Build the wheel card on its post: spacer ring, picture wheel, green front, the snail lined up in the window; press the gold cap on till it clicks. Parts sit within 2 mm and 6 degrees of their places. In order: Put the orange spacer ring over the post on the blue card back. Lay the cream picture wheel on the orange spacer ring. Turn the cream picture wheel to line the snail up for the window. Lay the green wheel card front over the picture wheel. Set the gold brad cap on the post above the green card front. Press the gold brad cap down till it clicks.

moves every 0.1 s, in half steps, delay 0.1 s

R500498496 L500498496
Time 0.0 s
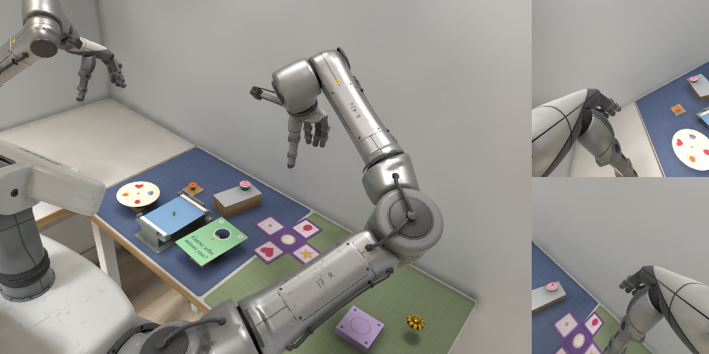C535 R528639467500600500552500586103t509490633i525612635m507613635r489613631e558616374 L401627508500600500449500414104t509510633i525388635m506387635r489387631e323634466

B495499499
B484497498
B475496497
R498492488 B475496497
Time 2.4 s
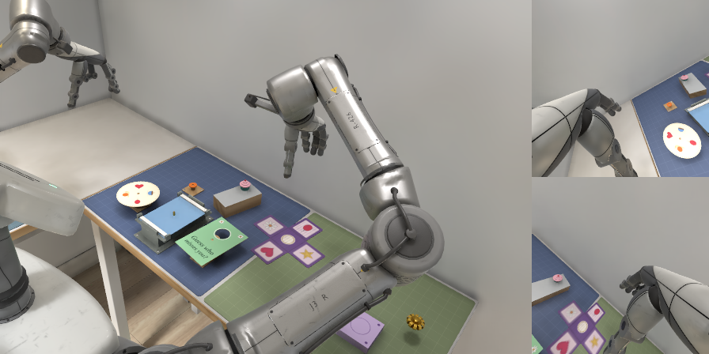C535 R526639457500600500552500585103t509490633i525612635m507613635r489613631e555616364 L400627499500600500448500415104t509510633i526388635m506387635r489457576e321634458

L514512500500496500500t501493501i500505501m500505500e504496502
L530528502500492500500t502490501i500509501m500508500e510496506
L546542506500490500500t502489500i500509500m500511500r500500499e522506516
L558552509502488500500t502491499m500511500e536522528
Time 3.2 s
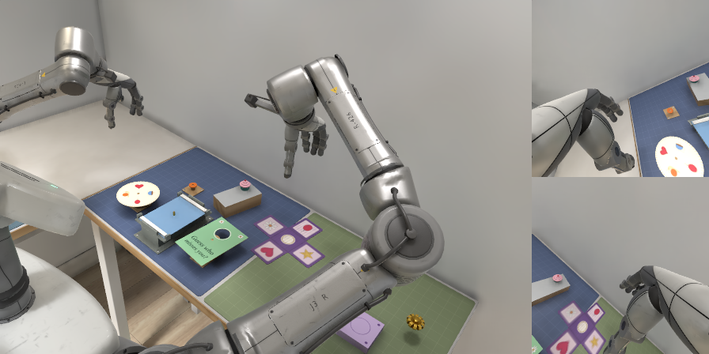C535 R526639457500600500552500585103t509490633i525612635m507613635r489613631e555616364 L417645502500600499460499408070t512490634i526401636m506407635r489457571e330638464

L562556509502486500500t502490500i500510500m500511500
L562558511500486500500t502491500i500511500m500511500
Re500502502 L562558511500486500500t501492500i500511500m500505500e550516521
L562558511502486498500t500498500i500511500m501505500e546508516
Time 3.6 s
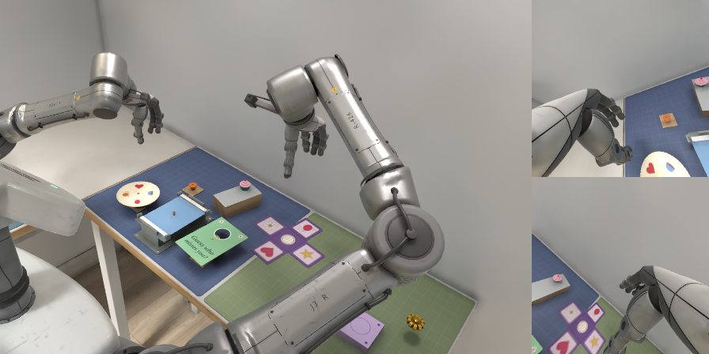C535 R526639457500600500552500585103t509490633i525612635m507613635r489613631e555616364 L430658505499600499471499404045t514479634i526414635m506421635r489457571e342646471

L558556509502486498500t500498500i500505500e552522519
L558560509502486500500t500499500i500505500m500502500
L558562509502486500500t500493499i500503499m500504499r500500499
L552564509502486500500t500501500i500501500m499500500r499500500
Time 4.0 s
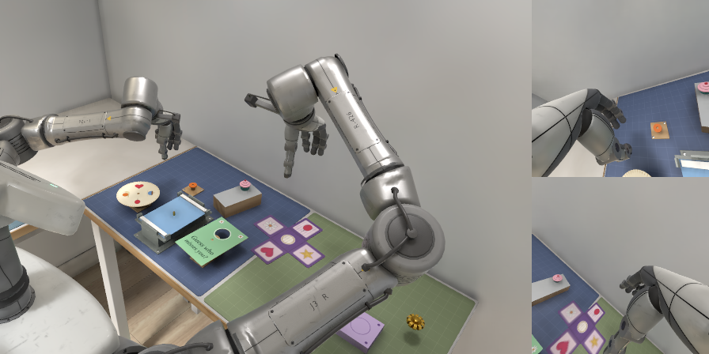C535 R526639457500600500552500585103t509490633i525612635m507613635r489613631e555616364 L443671508499600500481500402036t514476634i526422635m507424635r489457571e353650474

L544558506500490500500t500498500i500501500m500501500r499500500
L536554504500494498500t500502501m500498501r500500501
L530552504502494498500m500499500
L526552504502494500500m500499500
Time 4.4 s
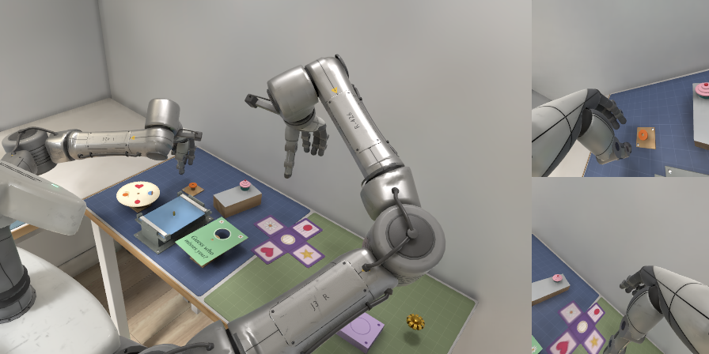C535 R526639457500600500552500585103t509490633i525612635m507613635r489613631e555616364 L453684509500600500488500401034t514474634i526424635m507425635r489457571e363657476

L522546502500496500500
L518536502
L508520500
L502506498502498500500
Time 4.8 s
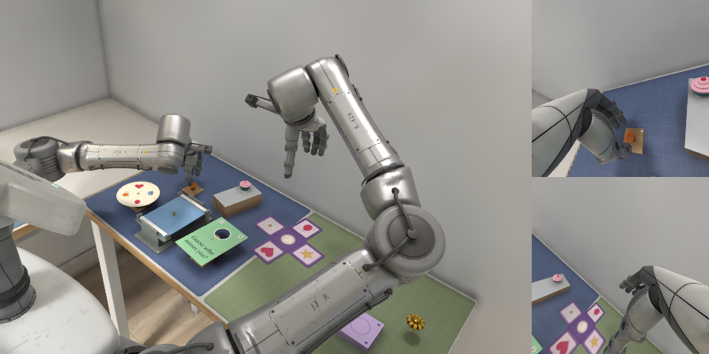C535 R526639457500600500552500585103t509490633i525612635m507613635r489613631e555616364 L457693510500600500490500400035t514475635i526424635m507424635r489457572e368663475

hold
hold
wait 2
L498496498
L498494496
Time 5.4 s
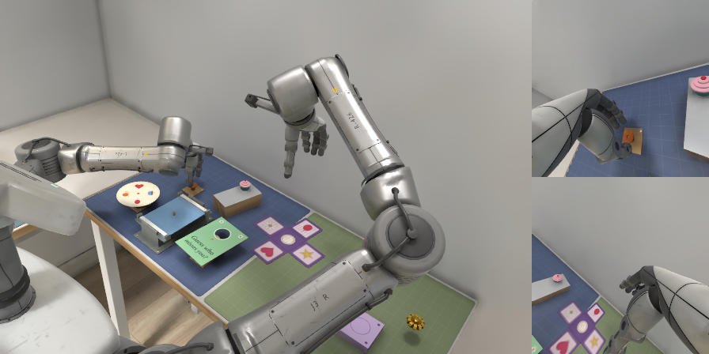C535 R526639457500600500552500585103t509490633i525612635m507613635r489613631e555616364 L457694510500600500491500400035t514475635i526424635m507424635r489457572e368664475

L498496496
hold
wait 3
Rr500493501
Rr499465497
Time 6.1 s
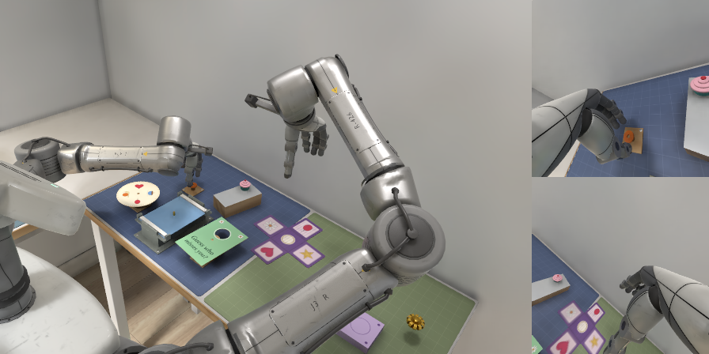C535 R526639457500600500552500585103t509490633i525612635m507613635r489613631e555616364 L457693510500600500491500400035t514475635i526424635m507424635r489457572e368664475

Ri501500500r500435471
Rr500441448
Rr502467445
Rr502493466
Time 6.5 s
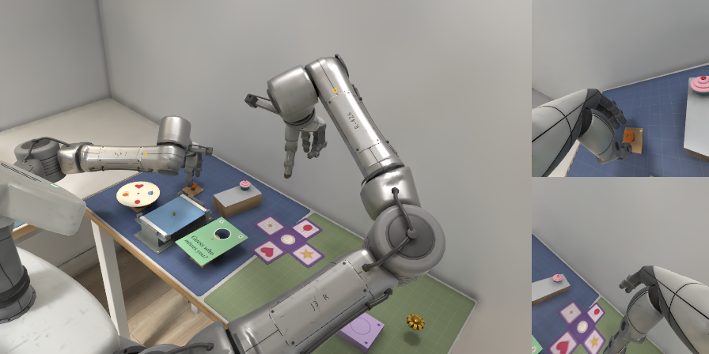C535 R526639457500600500552500585103t509490633i526612635m507613635r489545594e555616364 L457693510500600500491500400035t514475635i526424635m507424635r489457572e368664475

hold
hold
Rr500500499 L500510500
L500522502t501497500i500501500m500502500
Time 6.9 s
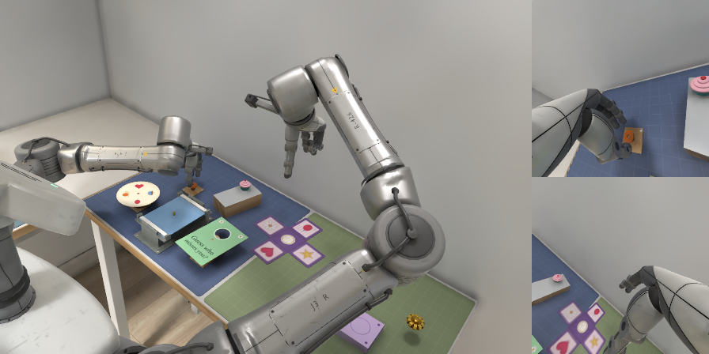C535 R526639457500600500552500585103t509490633i526612635m507613635r490543572e555616364 L457693510500600500491500400035t514475635i526424635m507424635r489457572e368664475

L500528500t501494500i500504500m500505500e498510498
L500522498t501494500i500504500
L498512498t501495500i500505500m500505500
Lt501495500i500505500m500505500
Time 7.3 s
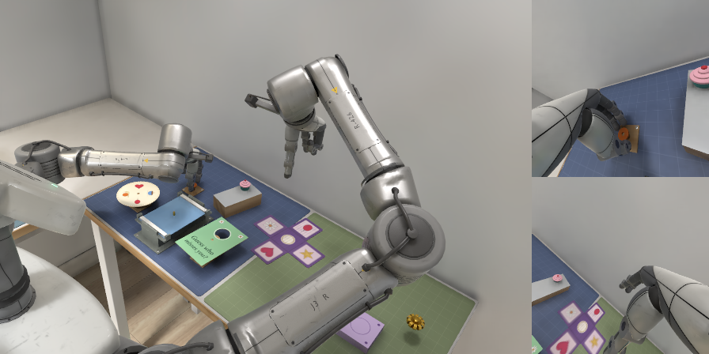C535 R526639457500600500552500585103t509490633i526612635m507613635r489544571e555616364 L457699510500600500491500400025t515469634i526428635m507428635r489457572e367666475

Lt501495500i500505500m500505500
Lt501495500i500505500m500505500
Lt500499500i500501500m500501500
Lt500497499m500501499r500500499
Lr500500498
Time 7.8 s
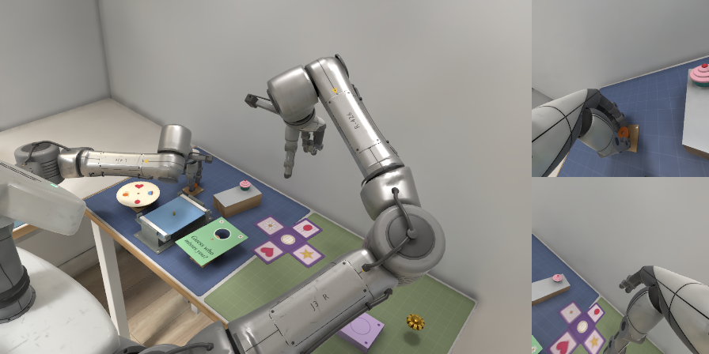C535 R526639457500600500552500585103t509490633i526612635m507613635r489544571e555616364 L457699511500600500491500400018t516466635i526432636m507433636r489457572e367666475

Lr500500497
hold
hold
L500484498
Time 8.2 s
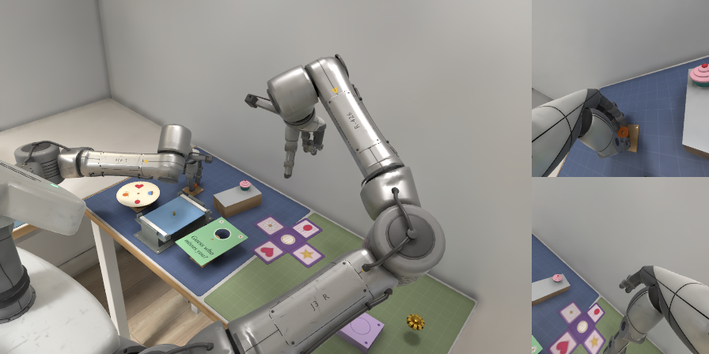C535 R526639457500600500552500585103t509490633i526612635m507613635r489544571e555616364 L457699511500600500491500400018t516466635i526431636m507432635r489457569e367666475

L500470496
L498456488500498500500
L496450474500494500500
L492444452500488500500e508462506
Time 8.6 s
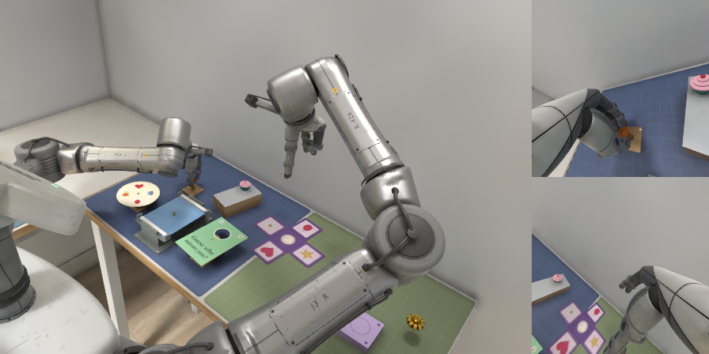C535 R526639457500600500552500585103t509490633i526612635m507613635r489544571e555616364 L457694510500600500492500400018t516466635i526431636m507432635r489457569e368664475

L491446434500482500500e506432508
L491460418500476500500e506422506
L489478408498470500500e514422504
L487494406498468500500e524424500
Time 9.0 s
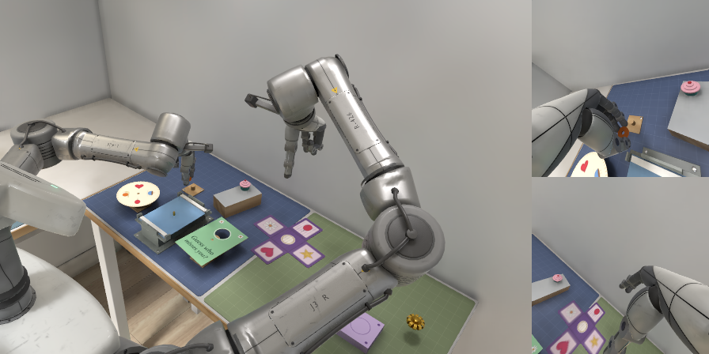C535 R526639457500600500552500585103t509490633i526612635m507613635r489544571e555616364 L455684494501600501507501400018t516466635i526431636m507432635r489457569e368652477

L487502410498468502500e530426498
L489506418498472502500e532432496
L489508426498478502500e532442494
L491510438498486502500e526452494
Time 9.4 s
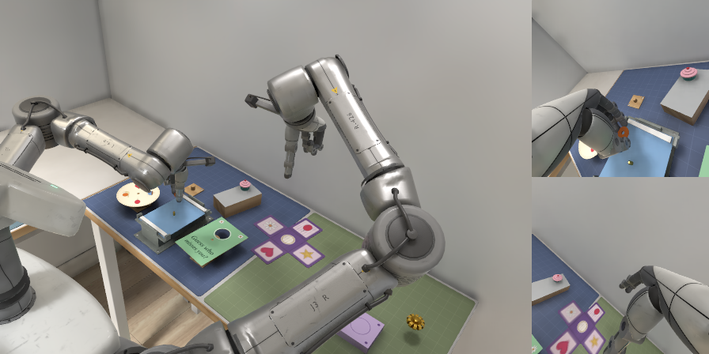C535 R526639457500600500552500585103t509490633i526612635m507613635r489544571e555616364 L452684476501600501528501404018t516466635i526431636m507432635r489457569e373636476

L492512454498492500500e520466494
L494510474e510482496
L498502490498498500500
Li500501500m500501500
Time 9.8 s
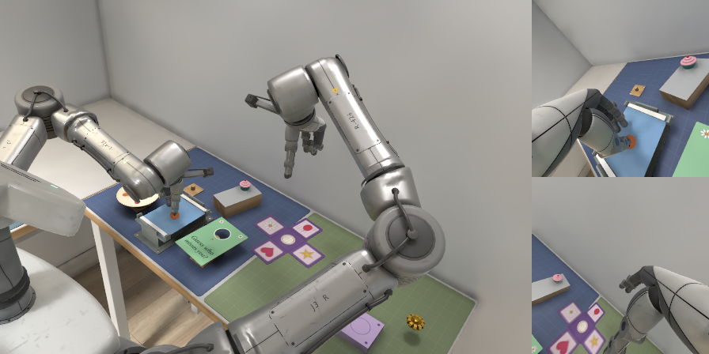C535 R526639457500600500552500585103t509490633i526612635m507613635r489544571e555616364 L451687468501600501533500406015t516464634i526432636m507433635r489457569e377629475

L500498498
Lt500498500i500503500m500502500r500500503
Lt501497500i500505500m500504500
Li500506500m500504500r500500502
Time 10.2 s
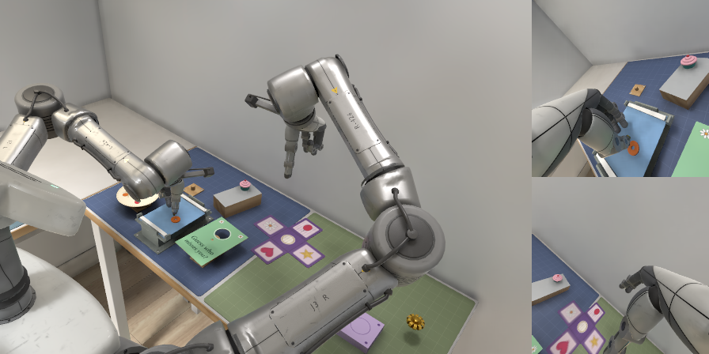C535 R526639457500600500552500585103t509490633i526612635m507613635r489544571e555616364 L451687468500600500534500406012t516463634i526434636m507435635r489457570e377628475

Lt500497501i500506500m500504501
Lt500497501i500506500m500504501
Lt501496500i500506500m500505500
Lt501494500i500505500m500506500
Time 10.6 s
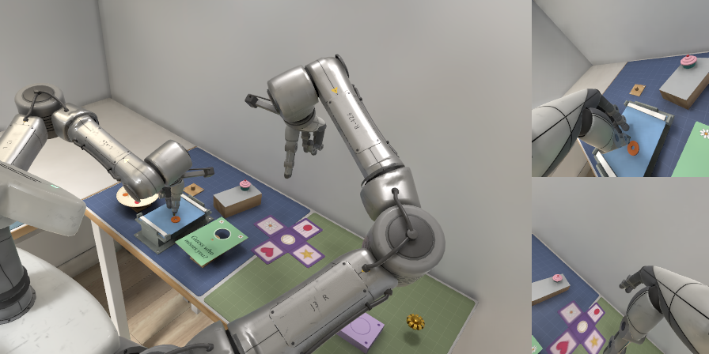C535 R526639457500600500552500585103t509490633i526612635m507613635r489544571e555616364 L451687468500600500534500406004t517460635i526440636m507439636r489457571e377628475

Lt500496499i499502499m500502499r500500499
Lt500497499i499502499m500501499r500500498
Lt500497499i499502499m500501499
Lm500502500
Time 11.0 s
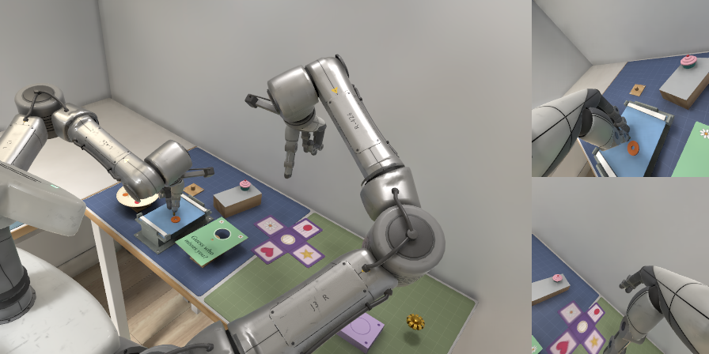C535 R526639457500600500552500585103t509490633i526612635m507613635r489544571e555616364 L451687468500600500534500406000t518455634i525444636m507443635r489457570e377628475

Li500502500r500500499
Lt499503501i501494502m500504497
Lt496520503i501477504m499512483
Lt494536502i497461502m499514463r500500501
Lt494540500i492453497m500507455r500500502
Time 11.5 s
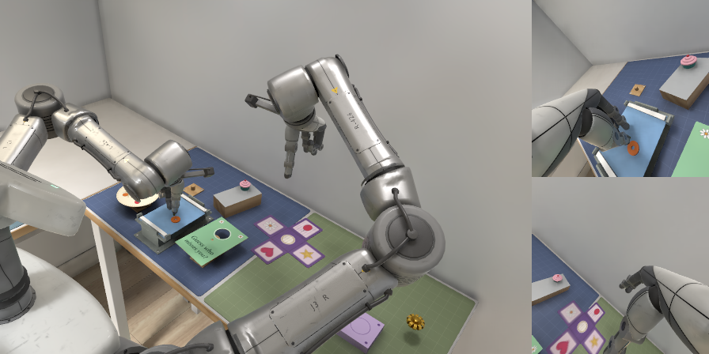C535 R526639457500600500552500585103t509490633i526612635m507613635r489544571e555616364 L451687468500600500534500406007t516465637i527431639m505453625r489457569e377628475

Lt495536496i493468496m501497464
Lt496524496i494480496r500500502
Li496493498r500500501
Lm500499498
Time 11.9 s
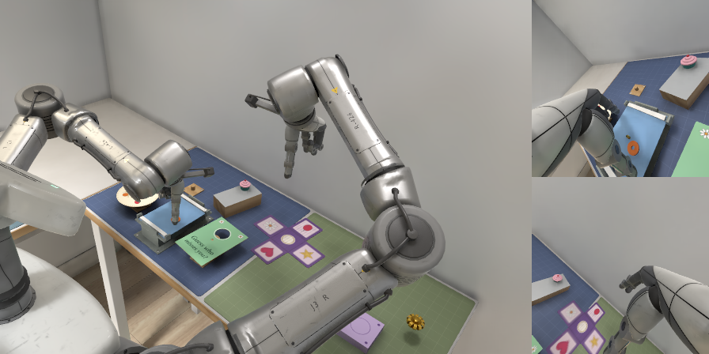C535 R526639457500600500552500585103t509490633i526612635m507613635r489544571e555616364 L451687468500600500534500406070t509507634i518389635m506454582r489457571e377628475

hold
hold
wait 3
L500498496500508500500t500497500i500501500e496488498
L500498496500518500500t501493501i500504501e488472494
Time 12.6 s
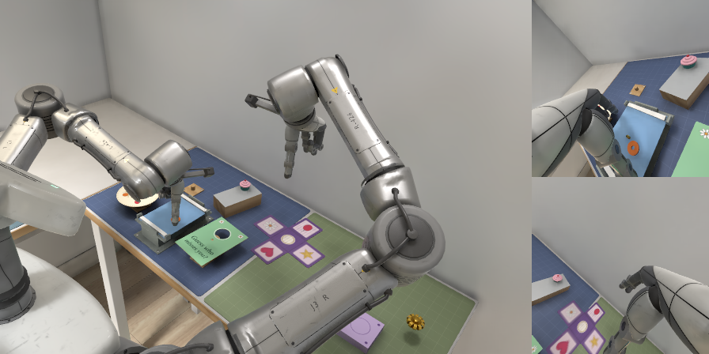C535 R526639457500600500552500585103t509490633i526612635m507613635r489544571e555616364 L451687468500600500533500406073t509510633i516388634m506453581r489457571e377628475

L500498494500524500500t501491501i500507501e484466492
L498498494500526500500t502490501i500510501e482470492
L500500494500526500500t502490500i500511500
L500500494500526500500t502491498i500511499
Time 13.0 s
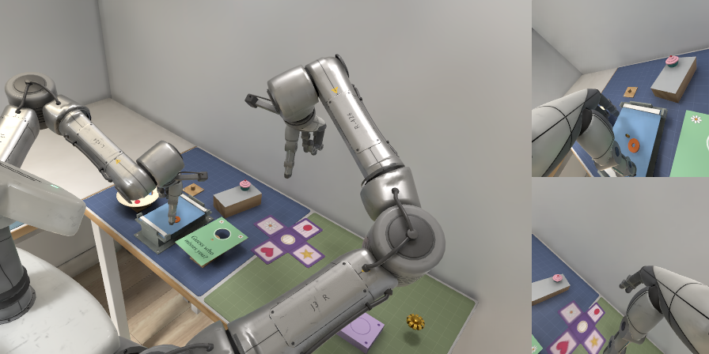C535 R526639457500600500552500585103t509490633i526612635m507613635r489544571e555616364 L451687468500600500516500401058t510499634i516398636m506453581r489457571e374622473

L500500494500526500500t502491495i500510495
L500498494500526498500t502491492i500510492
L500500494500526498500t502491491i500510490
L500500494500526500500t502490492i500510492e476502498
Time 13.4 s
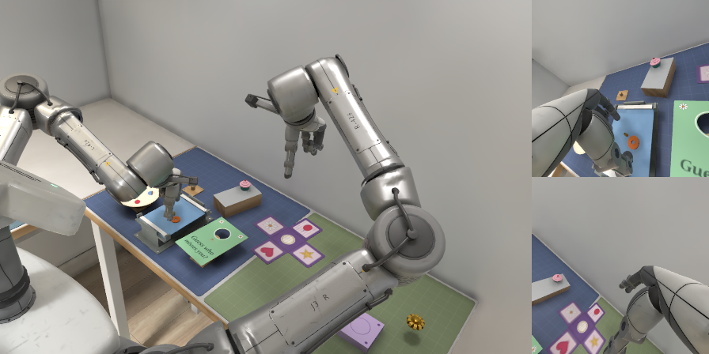C535 R526639457500600500552500585103t509490633i526612635m507613635r489544571e555616364 L452687467500600500496500400038t513487628i516412629m506453581r489457571e369622473

L500500494500528500500t502490496i501510496
L502498494500528500500t499501502i500500501m500500499r500500499e476514500
L500498494500526500500t499502501i500499500m500500498r500500498
L500500494500524500500t499505500i500502499m501500500r500499500
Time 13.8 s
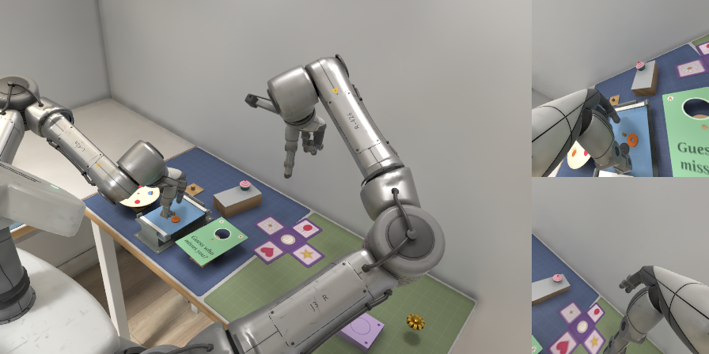C535 R526639457500600500552500585103t509490633i526612635m507613635r489544571e555616364 L452687466500600500476500403027t514480625i517420625m506453580r489457571e364623473

L502498494500526498500t501498497i500502498m500500501r500500501
L500498494500526498500t501497498i500503500
L500500494500526500500t501495499i500502500
L500500494500526500500
